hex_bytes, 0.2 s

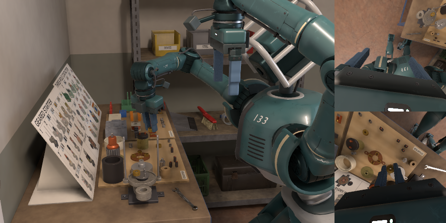R -61 471 1244, 11 98 14, 78 0 -62, 19. L 127 207 825, 0 100 0, -14 0 99, 110. Base. Camera 625, 0 32 95, 100 1 0

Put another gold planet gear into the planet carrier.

6539437157EE7F180CE48800800800800800800000800800800
